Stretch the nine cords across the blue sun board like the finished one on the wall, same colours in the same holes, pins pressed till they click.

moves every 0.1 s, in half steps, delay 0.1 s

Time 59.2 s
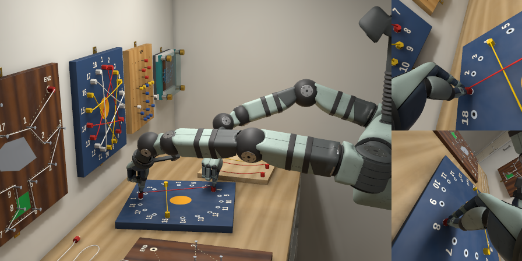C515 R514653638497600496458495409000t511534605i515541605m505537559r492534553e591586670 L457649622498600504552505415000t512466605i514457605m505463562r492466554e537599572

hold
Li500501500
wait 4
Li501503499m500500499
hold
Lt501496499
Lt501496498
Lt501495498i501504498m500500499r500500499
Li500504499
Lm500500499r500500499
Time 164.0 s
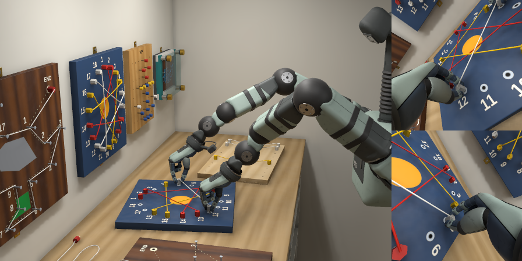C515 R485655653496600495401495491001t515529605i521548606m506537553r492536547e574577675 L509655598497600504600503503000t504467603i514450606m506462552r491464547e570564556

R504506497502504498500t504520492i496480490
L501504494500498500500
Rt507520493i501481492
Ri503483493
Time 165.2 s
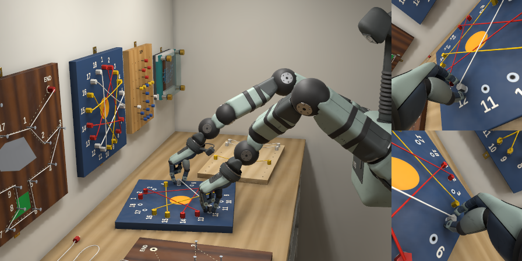C515 R485656652497600496400496494005t515526606i513550606m506537553r492536547e574577674 L509655597497600503600503507003t507471604i513448606m506462552r491464547e570564556

Rt498496499i499506500m500499503r500498505 Lt504507500i499494499m500501503r500501504
Rt499498500i500503500m500501505r500498507 Lt504504500i500498499m500501507r500501504
Rt499500500m500500505 Lt503501500i500501500m499500507r501501505
Rt499501500r500500504 Lt502500500m500500503
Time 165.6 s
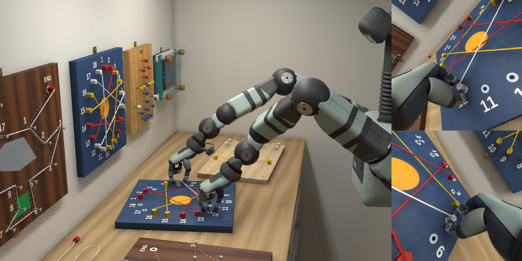C515 R485656652497600496400496494012t514522605i513556605m506537556r492534552e574577674 L509655597497600503600503507011t510477604i512443605m506464557r491465551e570564556

Lt502500500m500500502r500501504
R502496500m499500502 L502496500m500500502r500501502
R502492500 L502490500
R504484499m500500502 L502482500
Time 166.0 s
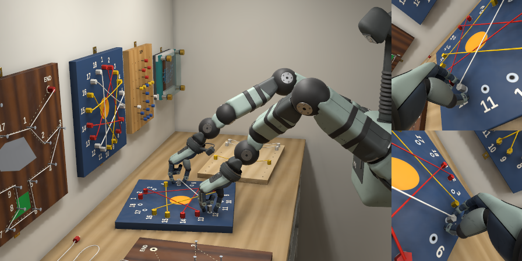C515 R485655652497600496400496494011t513523605i513556605m505536560r492534555e574576674 L509655597497600503600503507011t512477604i512444606m506464561r492466555e571564556

R504478499t500502500i500499500m500500502 L504476499t500498500i500503500m500500501
R502478500502500502500t500505500i500496500m500500502 L502476500498500500500t500495500i501506500
R502480498504500501500 L500480500496500503500i501506500
R502488498506500501500t500505500i500495500 L500488500496500503500t500495500i501507500
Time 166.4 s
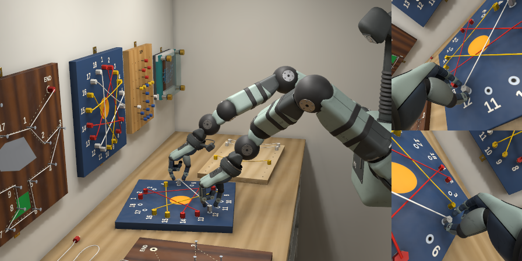C515 R485652652496600497400496493007t513526605i513554605m505536562r492534555e575574673 L509650597497600502600503507006t513474605i513448606m505464562r492466555e573561556

Rt500505500i501495500 L500494500496500503500t500496500i500506500
R500498500502500502500t500505500i501495500 Lt500496500i501506500
Rt500505500i501495500 Lt500495500i501506499
R502498500t500505500i500495500 Lt500495500
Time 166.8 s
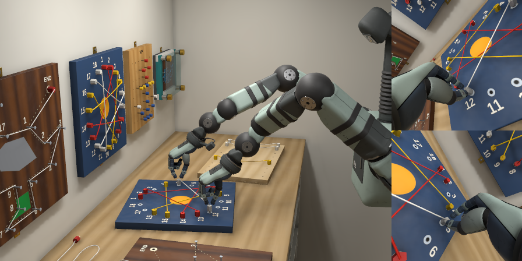C515 R485651652495600500400495493000t513531605i514548605m505536562r492534555e575574672 L509649598495600500600505507000t513469605i514454606m505464562r492466555e573561558

R504498499t499505500i500495500 Lt500495500
Rt500502499 Lt500498499i500503499
Rt500504499i501496499m500500499r500500499 Lt500497499i500504499m500500499r500500499
Rt500505499i501495499m500500498 Lm500500498r500499498
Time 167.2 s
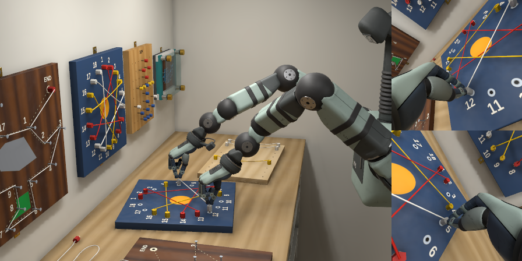C515 R485651652495600500400495493000t513535605i514545606m505536562r492534555e575574672 L509649597495600500600505507000t513467605i514457605m505464562r492466555e573561558

R502500500t500505499r500500498 L502500500i501504499
Rm500500498 L502502500m500500498
R502504500t500504499i500497499m500500499 L502506500r500500499e490510499
R502506500m500500501 L502508500e490512499
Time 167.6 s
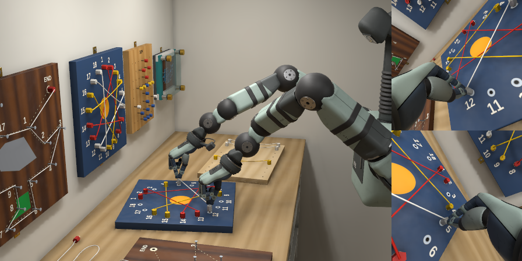C515 R485651652495600500400495493000t512535605i514544606m505536560r492534553e575574672 L509650598495600500600505507000t512467605i514458605m506464560r492465553e572562557

R502508500t500506499i500496499m500500501r500500501 L502508498
R502510500m500501500r499500500 L502508498t500496499
R502512502i501496499m500500499 L502508498i500503499
R500514502t501506498r500500499 L501510496
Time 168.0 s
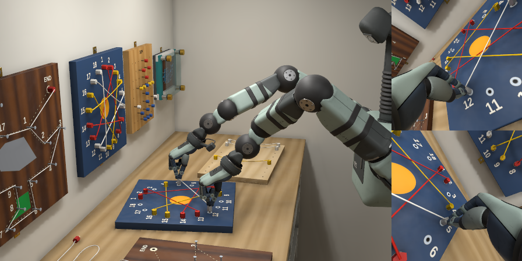C515 R485651652495600499400495493000t512535606i514544606m505537561r492534554e575574672 L509651598495600500600505507000t512467605i515458605m506464559r492466553e572562557

R501518504t501506498i501494498m500500499 L501514496498498500500
R501524504502496498500t501507498 L501518496498496498500
R500528502502490498500 L502522498500490498500
R498534502502482498500 L502526498500482498500
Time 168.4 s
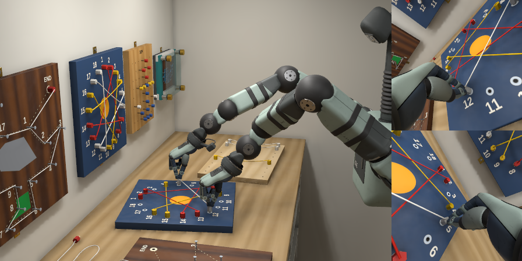C515 R485651652494600500401494491000t513535606i514543606m505537559r492534553e574575673 L509651597494600500599506509000t512466605i514458605m506464559r492466553e571563558

R498536502502472498500 L500526500500472498500t501497499
R499538504502464498500t500508498 L500524500497466496500
R501538504502462498500 L502524498497462496500
R499536504501464496500 L502524498499464496500
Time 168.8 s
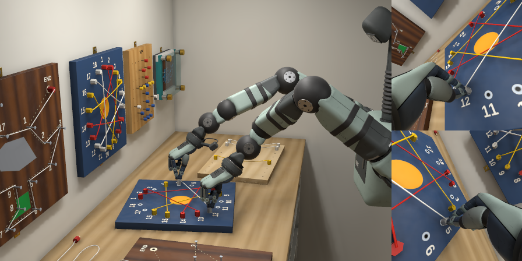C515 R485652652494600499405494471000t513535606i514544606m505537559r492534553e574577676 L509652597493600499595507529000t511467605i514458605m506464559r492466553e571565566

R500536500501472496500 L502524498499472494500
R498530500500480498500 L502524498499480494500
R502528500500488498500
hold
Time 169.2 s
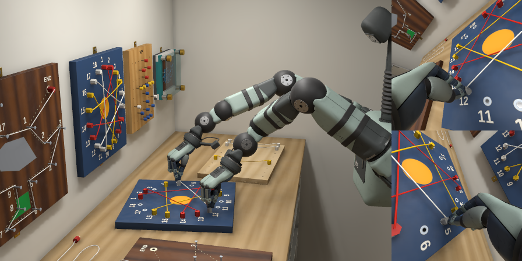C515 R485653653495600498411494454000t512537605i514545606m505537559r492534553e573580678 L509652597494600499588506546000t511467604i514459605m506464559r492466553e571567571

hold
hold
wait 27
R500524502501500496500 L502518498
R500516500 L502512498499498494500
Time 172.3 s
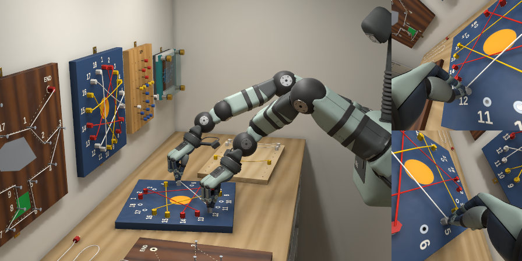C515 R485653652495600498412494453000t512537605i514545606m505537559r492534553e573580678 L509652597494600499588506546000t511467604i514459605m506464559r492466553e571567571

R500500500503500494500 L502498498501498494500
R502484498503500494500 L506484499501500494500t502496499i500503499
R499468490503502496500t500501499i500498499m500500501 L516472502501502496500t502499499i500499500
R497460480t501491500i500507500m500500502r500500502 L535466506501502496500t501507500i499490501m500500502r500500502
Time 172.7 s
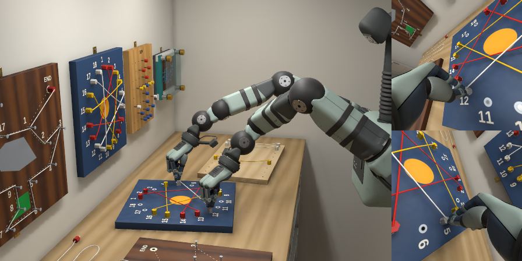C515 R484651652499600499412499453000t512536605i514545606m505537559r492534553e574578676 L509651597498600499588502547000t512467605i514459605m506464559r492466553e572565570

R495470464502504500500t501485499i499513499m500500503r500500503 L556474513502504498500t501511500i499484501m500500503r500501503
R492486451502506500500 L569488521502506498500t500511500i498482501
R491500435500506498500 L575498533500508500500t500507500i499490499r500500501
R496502424500508500500 L576500541500508500500
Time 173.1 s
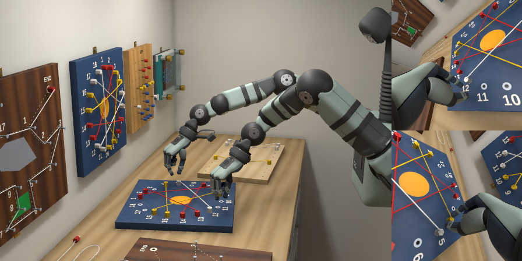C515 R482646644500600501410500456011t513523605i513556605m505537562r492534555e572578668 L521646601500600500590500544011t512478605i513444606m506464562r492467555e577559569

R506500423500508500500t500498500 L568500546500508500500i500499499e513494524
R515498427500508500500 L558500541500506500500
R517500441 L541502533500504500500
R517500459500504502500 L525500525500504500500
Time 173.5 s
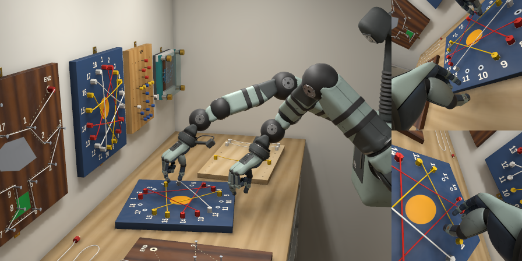C515 R483646631500600500408500461014t513521605i513557605m505537562r492534556e572578661 L533646609499600500592500539014t513479605i513442605m506464562r492466555e580558573

R511500478 L512500515
R507500491 L507500505
R503500496
hold
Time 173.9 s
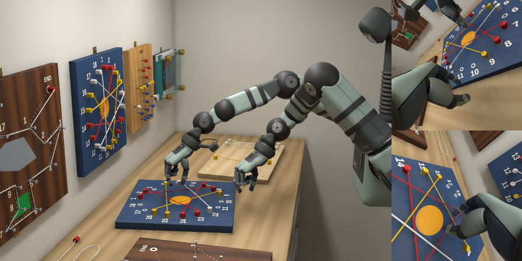C515 R485646625500600500407500463014t513521605i513557605m505537562r492534556e573576658 L536646613499600500593501538014t513480605i513442605m506464562r492466555e581558576

hold
hold
B499496499
B496486497
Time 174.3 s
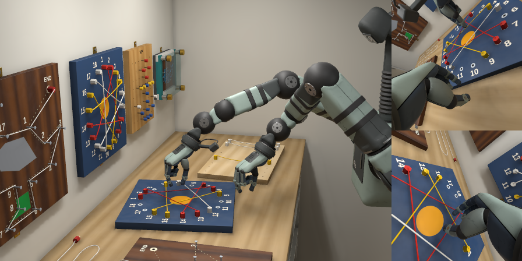C515 R485646625500600500407500463014t513521605i513557605m505537562r492534556e573576659 L537646613500600500593500538014t513480605i513442605m506464562r492466555e581558576

B492471494
B489457491
B486448488
B485444487
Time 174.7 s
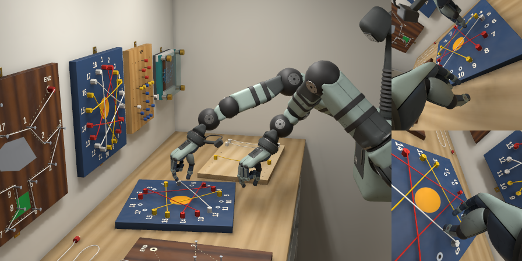C515 R491646645500600500406500465014t513521605i513557605m505537562r492534556e580576676 L543646631500600500594500535014t513480605i513442605m506464562r492466555e587558594

B485445488
B487452490
B490463492
B494477494
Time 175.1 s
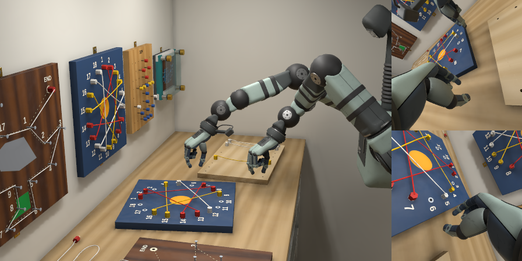C515 R501646670499600500405499468014t513521605i513557605m505537562r492534556e590576698 L552646655499600500595501533014t513480605i513442605m506464562r492466555e594558615

B497489497
B498490498
B496478495
B493462492
